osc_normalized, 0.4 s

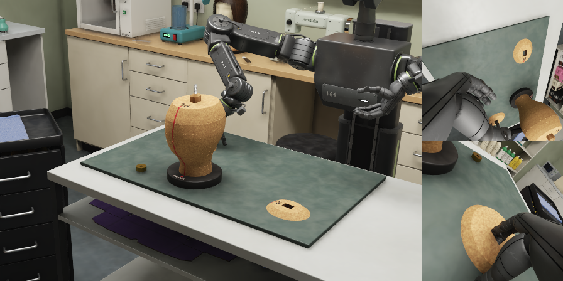R 469 -319 886, -1 1 -100, 71 -71 -2, 72, tips 13 -11 103, 19 80 107, 4 68 106, -8 33 55, -18 33 50. L 477 177 1131, 50 -86 0, 0 0 100, 46, tips 13 -10 104, 17 -68 105, 3 -69 106, -10 -69 102, -23 -70 92. Base. Camera 1923 733 1591, -76 -54 -36, -59 81 2

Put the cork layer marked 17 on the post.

[0.000, 0.000, 0.000, 0.000, 0.000, 0.000, -0.85, 0.000, 0.000, 0.000, -0.007, 0.068, -0.021, 0.000, 0.000, 0.000, 0.000, 0.000, 0.000, 0.000, 0.000, 0.000, 0.000, 0.000, 0.000, 0.000, 0.000, 0.000, -0.13, 0.000, 0.000, 0.000, 0.000, 0.000, 0.000, 0.000, 0.000, 0.000, 0.000, 0.000, 0.000, 0.000, 0.000, 0.000, 0.000, 0.000, 0.000]
